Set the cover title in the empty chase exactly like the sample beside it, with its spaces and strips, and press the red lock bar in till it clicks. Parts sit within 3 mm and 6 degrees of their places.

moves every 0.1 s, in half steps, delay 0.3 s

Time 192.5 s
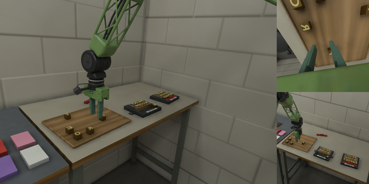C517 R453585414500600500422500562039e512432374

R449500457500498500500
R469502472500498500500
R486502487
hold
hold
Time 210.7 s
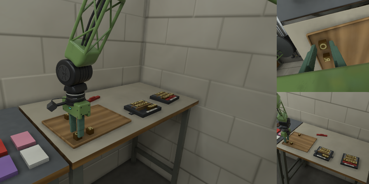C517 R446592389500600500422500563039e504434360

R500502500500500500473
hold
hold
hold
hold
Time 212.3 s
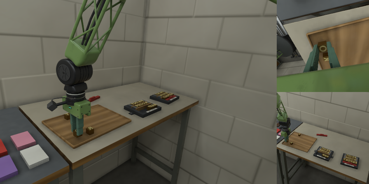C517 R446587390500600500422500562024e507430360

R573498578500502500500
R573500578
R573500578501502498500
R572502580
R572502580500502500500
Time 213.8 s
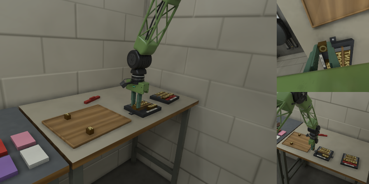C517 R504584452501600500425501566024e545423405

R529500531
R513500513
R503500503
R500500500
hold
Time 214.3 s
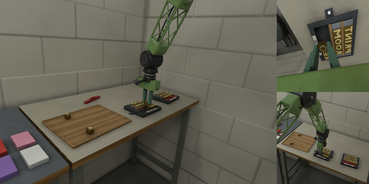C517 R515584464500600500426500567024e554424413

R500502500
R500512500
R500524500
R500530500
R502530501
R502524501
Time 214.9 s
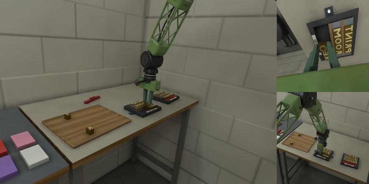C517 R515586464500600500426500567024e553427414

R502518501
R502510501
R501504503501500498510
R499502502501500498504
R500502500500500500500
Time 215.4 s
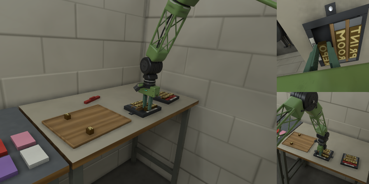C517 R516593464500600500426500567024e552431416

hold
hold
R500500500
hold
hold
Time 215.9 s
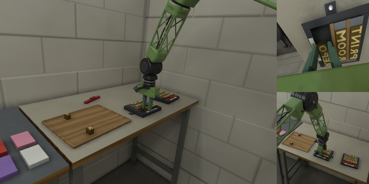C517 R516593465501600500426500567028e552431416

R500486500
R499470497
R488454485
R472452471500498500500
R452466450
R436488434500498500511
R426500426500496500500
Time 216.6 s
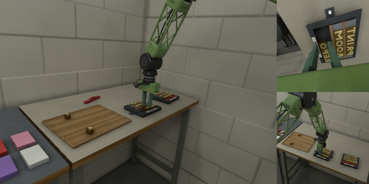C517 R513584461500600500426500567028e551424411

R427504424
R429504425498498499500
R429504425498496499500
R429504425
R429504423499498502500
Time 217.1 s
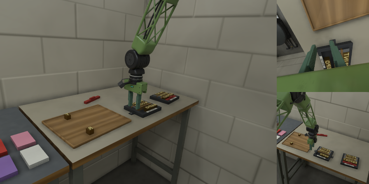C517 R494584441501600500424500565039e538423397

R427504424499496502500
R427504424
R429504425500498500500
R429504425500496500500
R430504427
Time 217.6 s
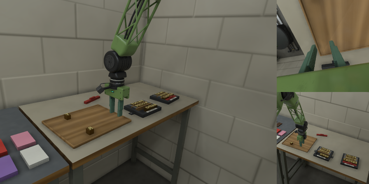C517 R474585420500600500422500563039e524424382

R436506434500498500500
R454504450
R471502469499498502500
R487500487
R495500496
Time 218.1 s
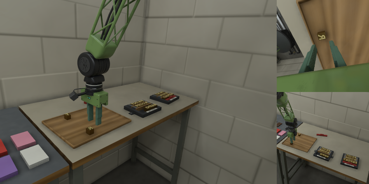C517 R456586402501600500421500561039e513427369

hold
hold
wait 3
R500514500500502500500
R501528498500504500500
R500534500500504500500
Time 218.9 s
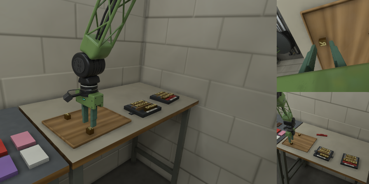C517 R454586400500600500420500560039e512427367

R500530500500504500500
R500520500
R498510499
R500502500
hold
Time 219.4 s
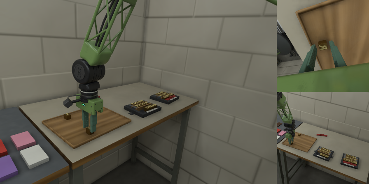C517 R454593400500600500422500563040e509433369

R500500500500500500473
R500500500
hold
hold
hold
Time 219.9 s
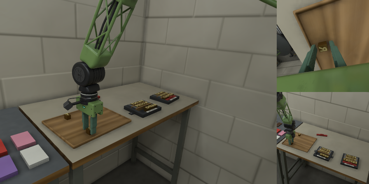C517 R454594400500600500422500563035e509433369

hold
hold
hold
R500486500
R502470501
R508454507
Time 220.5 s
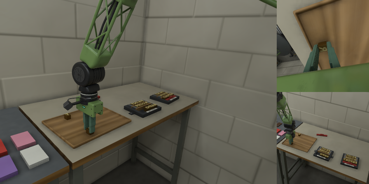C517 R454594400500600500422500563024e509433369

R519448519
R539460541
R558480560500502500500
R566496572
R570500573501502498500
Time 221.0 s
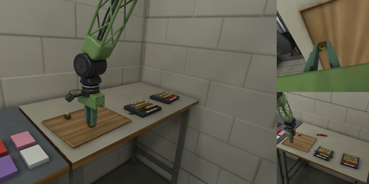C517 R457584403500600500422500563024e515424370

R570500573501502498500
R568502574500502500500
R568502572500502500500
R568502572500502500500
R568502572500502500500
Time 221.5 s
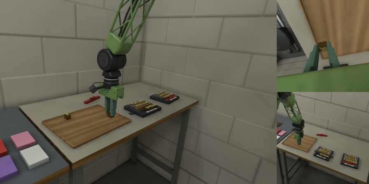C517 R476583423500600500423500564024e527422385

R570502573501504498500
R571502571
R567502570500502500500
R565502569
R561500563500502500500
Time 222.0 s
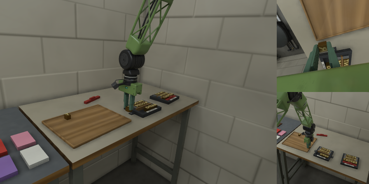C517 R495583443500600500425500566024e540423400

R543500547
R526500530
R512500515
R503500503
hold
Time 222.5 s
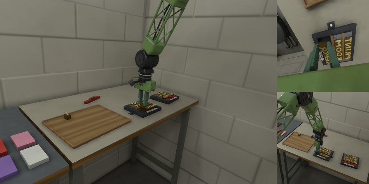C517 R510584459500600500426500567024e550424410

hold
R500512500
R500524500
R500532500
R502532501
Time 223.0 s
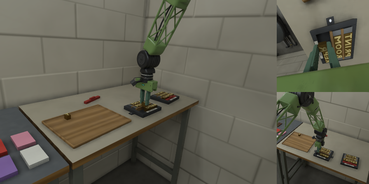C517 R511584460500600500426500567024e550425410

R502526501
R501518503
R501508503
R502504501500500500510
R502502501500500500504
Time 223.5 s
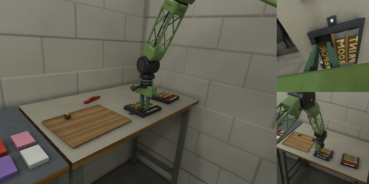C517 R511592460500600500426500567024e549430413

hold
R500500500
hold
hold
hold
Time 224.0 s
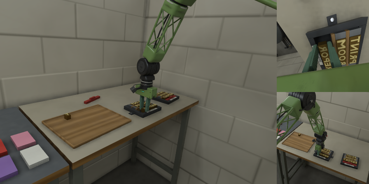C517 R512593460500600500426500567028e549431413

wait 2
R500486500
R498470499
R484456492
R464454488
R438468478500498500500
R417488469500498500511
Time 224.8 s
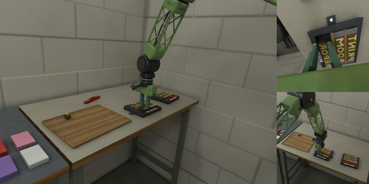C517 R510587460500600500426500567028e549427411

R406500465500498500500
R404502465500496500500
R404502465
R404504465500498500500
R404504465500496500500
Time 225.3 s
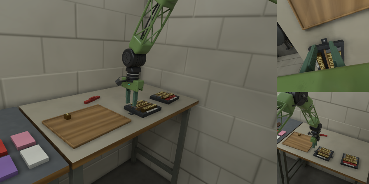C517 R491583452500600500425500566040e540427403

R404506465
R404504467
R405502467501498503500
R406504465501496503500
R404504465500496500500
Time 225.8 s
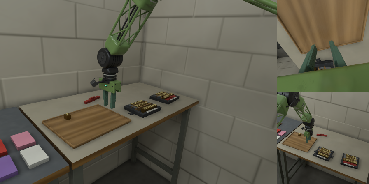C517 R461584442501600500423501564039e523437392

R404506465
R405504467499498502500
R410504467501496503500
R417504469
R438504477500498500500
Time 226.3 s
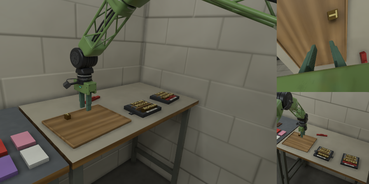C517 R435585432501600500421501562039e509449383

R462500487
R483500494
R494500498
hold
hold
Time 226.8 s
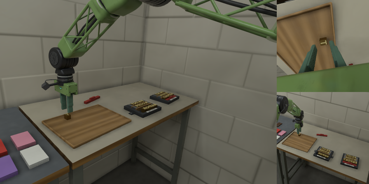C517 R420586427501600500420500560039e502458378

R500500500
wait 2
R500514500500502500500
R500528500500506500500
R499536502
R500532500500502500500
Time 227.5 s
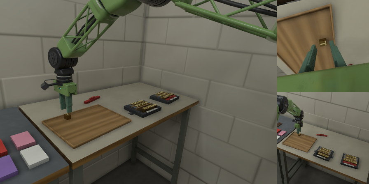C517 R420587427500600500421500561039e502459378

R500520500
R498508499
R500502500
R500502500500500500473
hold
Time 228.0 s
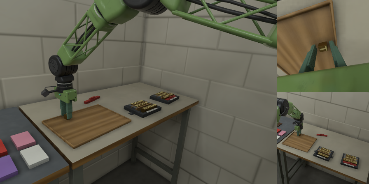C517 R420593427501600500422500563039e501463378

hold
hold
hold
hold
hold
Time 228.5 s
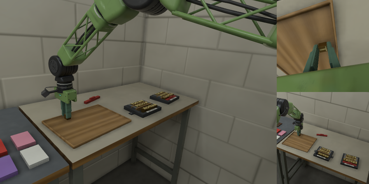C517 R420594427501600500422500563025e501464378

hold
R500484500
R502466501
R517450506
R538448513500502500500
R567462521
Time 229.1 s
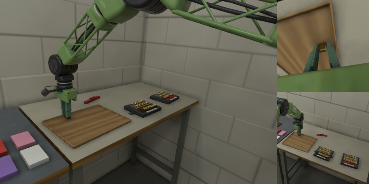C517 R420590427500600500422500563024e502461378

R590482529
R600498535498502499500
R603502533
R603502533500502500500
R603500533
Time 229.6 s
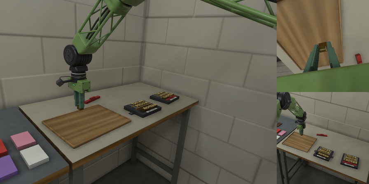C517 R440583434500600500423500564024e512444384

R603502533501502498500
R603502533
R603502533501502498500
R603500533
R603500533498502499500
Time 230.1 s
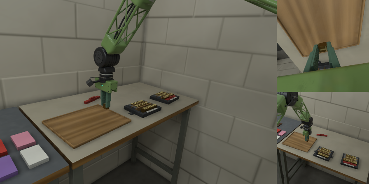C517 R468583443500600500424500565024e526433393

R601502533498502499500
R598502534500502500500
R591502529
R569502522501502498500
R542500514
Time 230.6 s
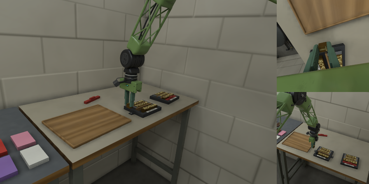C517 R497584452500600500425500567024e542426404

R519498507
hold
R500500500
hold
hold
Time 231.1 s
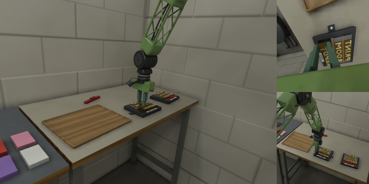C517 R507584455500600500426500567024e548424407

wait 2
R500512500
R502522501
R503524503
R505520504
R503516503
R500516500
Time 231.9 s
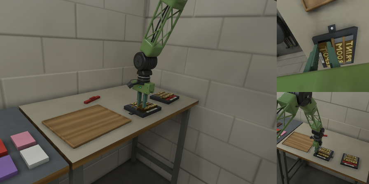C517 R508587456501600500426500567024e547426409

R500516500
R498516499
R498510499
R500504500500500500510
R500502500500500500504
